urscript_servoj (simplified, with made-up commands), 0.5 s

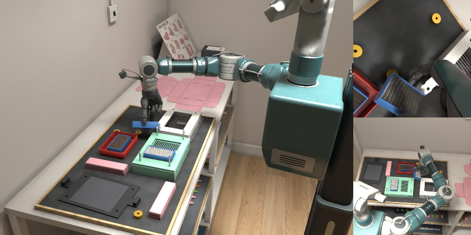R joints 77 40 -76 76 79 -96 108, 598 -174 82, -21 56 -80, 19 -78 -59, 49, tips 16 14 124, 23 79 125, 6 78 125, -10 40 60, -21 39 54. Torso joints 649. Base. Camera 20 855 743, 35 -81 -48, -91 -41 2
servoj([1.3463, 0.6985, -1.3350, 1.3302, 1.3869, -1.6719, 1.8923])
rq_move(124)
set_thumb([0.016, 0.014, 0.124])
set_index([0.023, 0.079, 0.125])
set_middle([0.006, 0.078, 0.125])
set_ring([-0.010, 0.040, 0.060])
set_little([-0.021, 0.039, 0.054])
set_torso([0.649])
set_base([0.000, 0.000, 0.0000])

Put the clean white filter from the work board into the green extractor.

servoj([1.3687, 0.6974, -1.3224, 1.3315, 1.3970, -1.7023, 1.8930])
rq_move(162)
set_thumb([0.016, 0.028, 0.122])
set_index([0.023, 0.073, 0.124])
set_middle([0.006, 0.071, 0.123])
set_ring([-0.010, 0.042, 0.056])
set_little([-0.021, 0.041, 0.052])
set_base([0.000, 0.000, -0.0003])
